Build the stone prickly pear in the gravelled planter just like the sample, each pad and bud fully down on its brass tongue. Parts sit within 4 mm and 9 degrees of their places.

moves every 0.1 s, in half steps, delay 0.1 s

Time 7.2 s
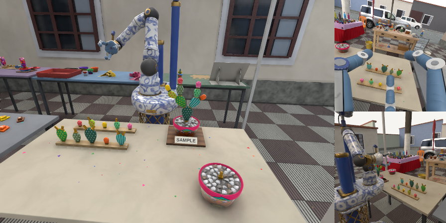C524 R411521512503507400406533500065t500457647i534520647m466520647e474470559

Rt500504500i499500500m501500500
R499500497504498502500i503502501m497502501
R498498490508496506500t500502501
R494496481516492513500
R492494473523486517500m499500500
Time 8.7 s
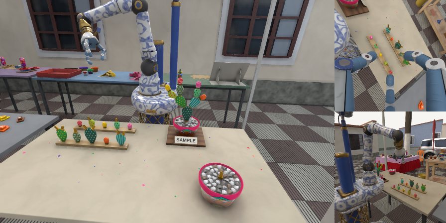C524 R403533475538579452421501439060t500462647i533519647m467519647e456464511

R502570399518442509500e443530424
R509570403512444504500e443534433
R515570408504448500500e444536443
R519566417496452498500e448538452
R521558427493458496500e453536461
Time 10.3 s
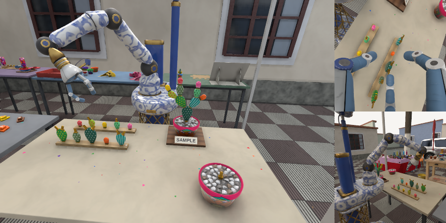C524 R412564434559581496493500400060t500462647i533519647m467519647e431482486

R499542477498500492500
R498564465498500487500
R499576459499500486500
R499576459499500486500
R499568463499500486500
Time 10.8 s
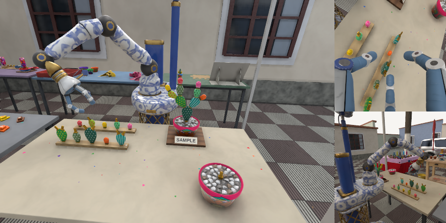C524 R412579426567574496494500400060t500462647i533519647m467519647e421497477

R501550473498502490500
R500534482498502495500
R500516491
hold
hold
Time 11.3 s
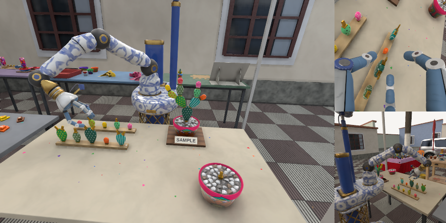C524 R412589420572569495493500400060t500462647i533519647m467519647e417505474

hold
hold
R498522499t500503500i497498500m503499500
R496544498t500506500i495497500m505497500
R495552497501500498500
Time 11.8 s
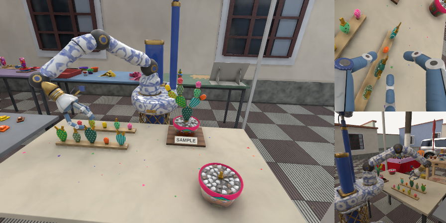C524 R412594420572570495493500400055t500465647i531518647m469518647e416508473

R495550497t500506500i495497500m505497500
R496550498t500506500i495497500m505497500
R496548498t500506500i495497500m505497500
R496542498t500506500i495497500m505497500
R500536500t500505500i495497500m505497500
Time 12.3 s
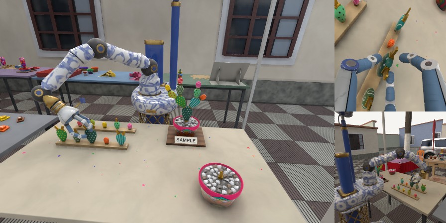C524 R410607419572569495493500400037t500474647i524514647m476513647e413518470

R500520500t500505500i495497500m505497500
R500506500t500501500i495497500m505497500
Ri495497500m505497500
Ri495497500m505497500
Ri500500499m505497500
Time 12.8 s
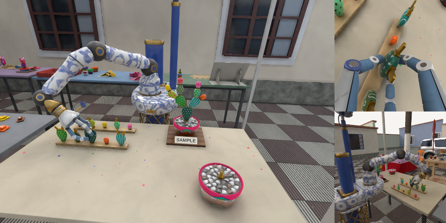C524 R411610419572569495493500400026t500476647i517510647m484509647e412519470

Rm505497499
Rt500506498i494496497m506497497
Rt500516493i481489490m516490489
Rt500525488i472483482m525484481
Rt500527485i474483481m525482480
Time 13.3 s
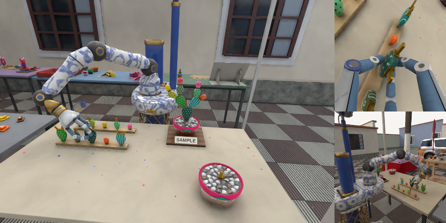C524 R411610419572569495493500400013t500477647i507508643m494508643e412519470

Rt500528484i483483485m518483484
Ri484483486m517482485
Rt500527486i485482486
Rm516481485
hold
Rt500527485i485481486m515480485
hold
Ri486481487m514479486
R500498500
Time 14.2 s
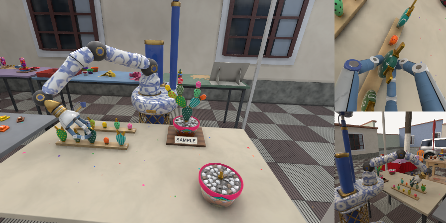C524 R411610419572569495493500400012t500477647i506507643m494507643e412519470

hold
R500498500i488481487m512479486
hold
R500498500
Rt500529484i489481488m511479487
hold
Ri490481488m510478487
R499490502
R499474502i491480489m509478488
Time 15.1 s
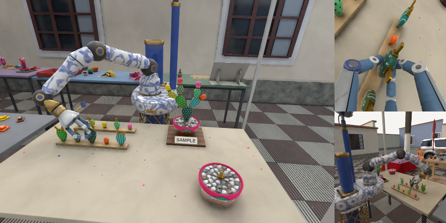C524 R411610419572569495493500400012t500476647i506507643m494506643e412519470

R502462501
R503458499
R513462493
R528472486501502498500t500530483i492480489m508478488
R549480476
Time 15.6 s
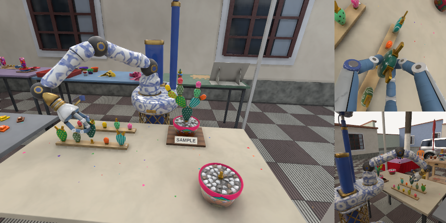C524 R412600418572569495493500400012t500476647i506506643m494506643e415512471

R570484467500502500500i493479489m508479489
R584484461500504500500
R592484456500504500500
R595484453499504502500
R598484452
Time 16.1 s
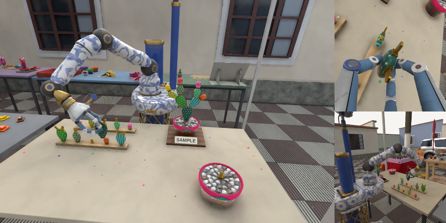C524 R434596408572569493490500401011t500476647i507506643m494506643e426503467

R598482452500504500500e550478479
R597482454500504500500i494479490m507479490
R597484454500504500500
R597482454500504500500
R595484453500504500500
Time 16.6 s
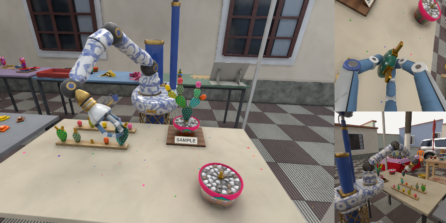C524 R461592395571570491486501401011t500476647i507506643m494506643e439498462

R598484452500504500500
R598482452498506499500
R598482452497506501500
R597482454
R595484453500504500500
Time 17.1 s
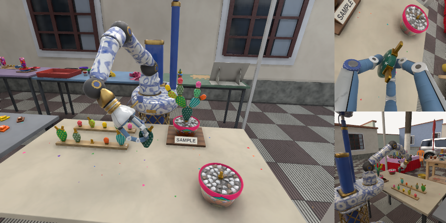C524 R488588382570570488482500402011t500476647i507506643m494506643e452498456

R595484453500504500500t500531482
R597484454500504500500
R597482454498506499500
R597484454497506501500
R597484454
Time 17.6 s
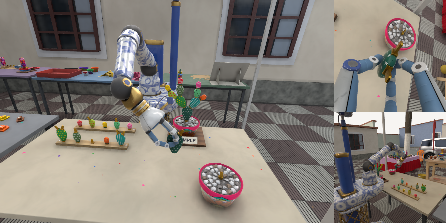C524 R515583369569571486479501402011t500476647i507505643m494506643e466504450

R598484452500504500500
R596482452498506499500
R594482455
R585490459498504499500
R568506466
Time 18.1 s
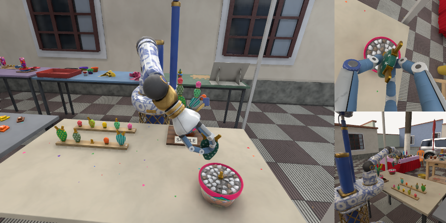C524 R541579356568571484476501403011t500476647i507505643m494506643e483518444

R544518478
R520526488498502499500t500532481i494480490m506480490
R505522496
hold
R498502499
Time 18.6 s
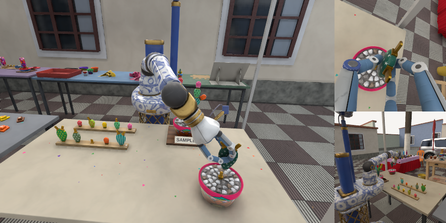C524 R550585352568571482474501403011t500476647i507506643m494506643e488528442

hold
hold
R499498502
hold
R498502504500502500500
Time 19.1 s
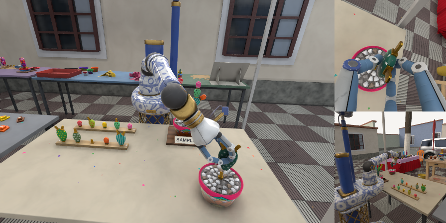C524 R549585352568571482474500403011t500476647i507506643m494506643e488528442

R496508507
R494510508503504499500
R494508508
R495510509
R496508507500502500500
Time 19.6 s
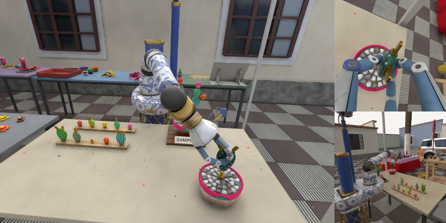C524 R549587354568571481472502404011t500476647i507506643m494506643e486524443

R496508503
R497508501
R499508502
R500508500
R500508500
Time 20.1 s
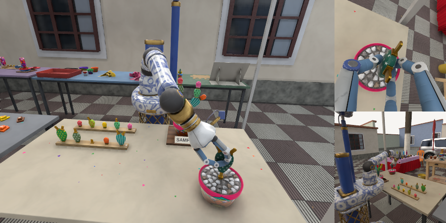C524 R548590354568571481471502404011t500476647i507506643m494506643e486524443

R500508500
R499504502
hold
hold
hold
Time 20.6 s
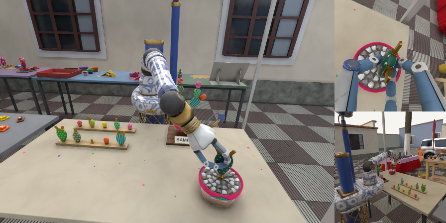C524 R548591354568571481471501404011t500476647i507505643m495506643e486524442

R500504500
R500510500
R499514502
R499512502503502499500
R499508502
R501508503500500500500
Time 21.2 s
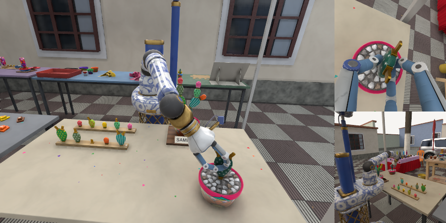C524 R548594354568571481470502405011t500476646i507506643m495506643e486526442

hold
hold
R500502500
hold
hold
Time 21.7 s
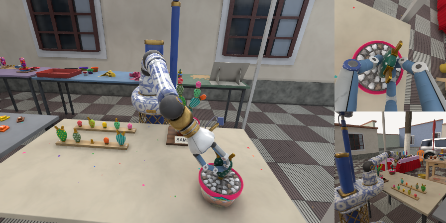C524 R548595354568571481470502405012t500476646i508506644m495506643e486526442

Rt500524487i492487492m506486493
R501498503t500509497i498495498m502495498
Rt500499500i501500500m499500500
R500498500t500498500i501500500m499500500
Rt500498500i502500500m498500500
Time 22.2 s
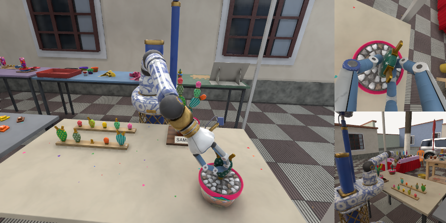C524 R548595354568571481470502405016t500474647i509508644m494508644e486526442

Rt500498500i502500500m498500500
Rt500495500i508503501m492503501
Rt500490500i519508502m478509502
Rt500486500i524511502m471512502
Rt500490500i517508502m481508502
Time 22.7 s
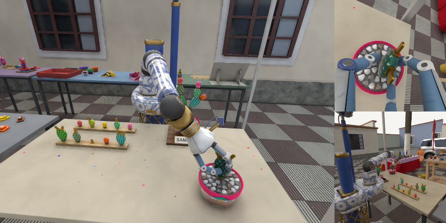C524 R548595354568571481471502404046t500463647i525514646m476515646e486526442

Rt500497500
Rt500502500i502501500
R495494502t500503500
R481480506
R470464509
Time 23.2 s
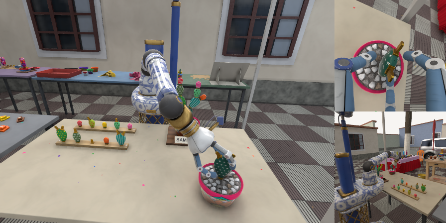C524 R546593355568571481470502404060t500462647i532518647m467519647e484523442

R473452508
R483440507500502500500
R494420506500504500500
R502404510500506500500
R510396519500510500500e513428539
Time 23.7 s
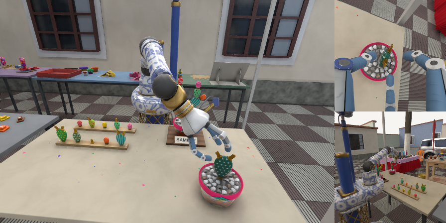C524 R543574357567571478468502405060t500462647i532518646m467519647e482509448

R518400534502512501500
R525410554502516501500
R530422571500520500500
R534434584500522500500
R538444590500522500500
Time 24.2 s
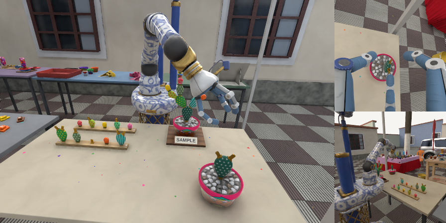C524 R550551373563571467452502412060t500462647i533518646m467519647e485484468

R539452593500520500500
R538456595500520500500
R539460598503520499500
R539464598503516499500
R537466597502514501500
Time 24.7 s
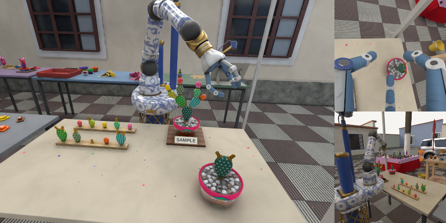C524 R560539399556571456436502423060t500462647i533518646m467519647e488469494

R536468598502512501500
R537472601500512500500
R534474602500510500500
R534476602502508501500
R532478601502506501500
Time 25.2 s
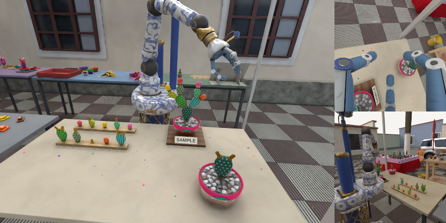C524 R570531427551571451429502429060t500462647i533518646m467519647e483463513

R531480598502506501500
R529482590
R525484572501504498500
R517490550
R509496525
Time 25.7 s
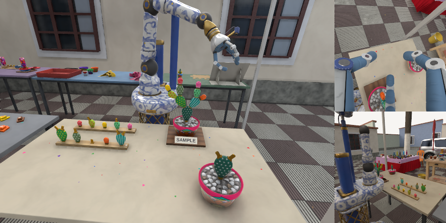C524 R577527449549571449427502432060t500462647i533518646m467519647e477462520

R502498508
R500500500
hold
hold
hold
hold
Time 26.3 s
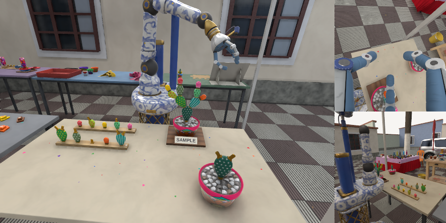C524 R577527450549571449427502432060t500462647i533518646m467519647e477462520

R500502500
hold
hold
R486506475504510502500
R473512449507518504500
R461518429509524505500
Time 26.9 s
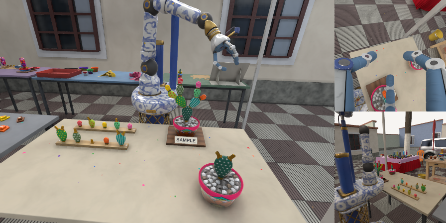C524 R574529444545573448422503437060t500462647i533518646m467519647e479462519

R451520422509528505500
R444522418511530506500
R439524420512530504500
R435524422512530504500
R431522425512530504500
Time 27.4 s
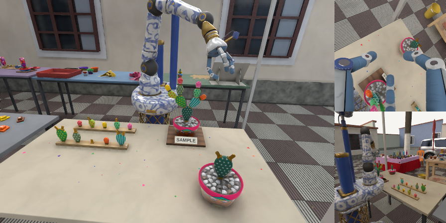C524 R558535422527580446408505461060t500462647i533518646m467519647e485464511

R430524431512528504500
R427526434512528504500
R422526438511530501500
R421524440511530501500
R416526444512528502500
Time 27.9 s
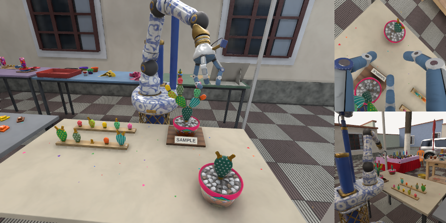C524 R537542404510587451401506489060t500462647i533518646m467519647e489466502

R415528448513528500500
R413526451512530499500
R410526456512530499500e510514464
R410528461512528499500
R410528465512528499500
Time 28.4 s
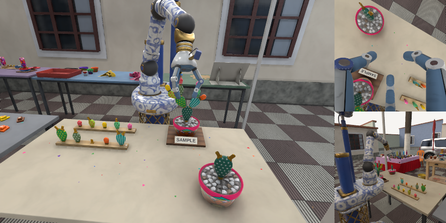C524 R512550391499592461402506517060t500462647i533518646m467519647e491470491

R403526469513528498500
R403528473514528496500
R403528478514528496500
R401528481514528496500
R401528486512528495500
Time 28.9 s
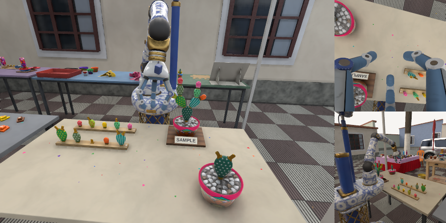C524 R486558385494597475410505543060t500462647i533518646m467519647e487476479

R401530490512528495500
R400530496512528495500
R401528499511528492500
R401528504511528492500
R398530509511526492500
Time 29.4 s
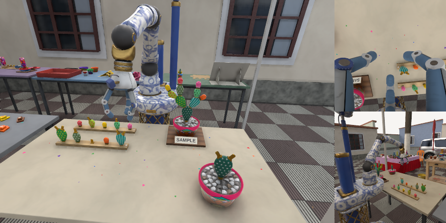C524 R458567384495599488425505566060t500462647i533518646m467519647e479482468

R400530513509526491500
R400528517509528491500
R402528522510528490500
R403530525510528490500
R404530531508528489500
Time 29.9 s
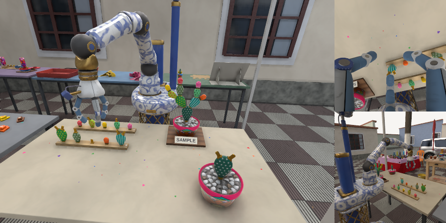C524 R431575389503600498446503584060t500462647i533518646m467519647e465490461

R404528535508526489500
R406528540508526489500
R408528544507528488500
R411528548507528488500
R412528550506526485500
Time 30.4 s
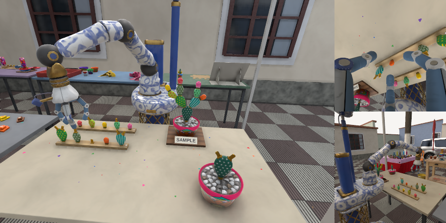C524 R406583401515599503470502595060t500462647i533518646m467519647e447498458

R414528554506526485500
R416528560505526487500
R420528564503526486500
R425528564501526485500
R433524562502524488500
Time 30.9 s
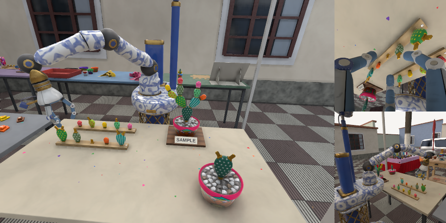C524 R383590417530595501495501600060t500462647i533518646m467519647e428507462

R446520555501520489500
R464514538500514491500
R478508524501508494500
R488504514501504498500
R494502508500504500500
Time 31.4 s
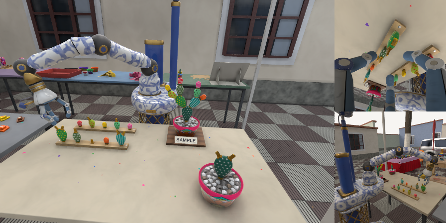C524 R374594427537593497507500600060t500462647i533518646m467519647e419512467

R498500504500502500500
hold
hold
hold
R501520498t500506500i496498500m504498500
R502540496
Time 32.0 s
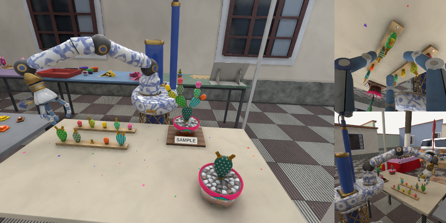C524 R374596427537593497508500600058t500463647i532518646m468519647e419513467

R503546495500498500500t500506500i496498500m504498500
R502544496500498500500t500506500i496498500m504497500
R504544497t500506500i496498500m504497500
R501544498t500506500i496498500m504498500
R501538498t500506500i496498500m504498500
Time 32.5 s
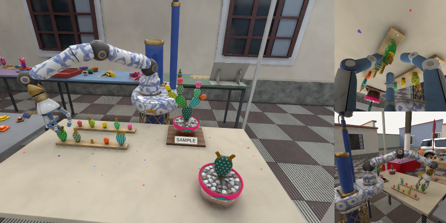C524 R375608426537593498507500600041t500473647i526515646m474515647e417519465

R501532498500500500500t500505500i496498500m504498500
R500518500t500501500i496498500m504498500
Ri496498500m504498500
Ri496498500m504498500
Ri496497500m504497500
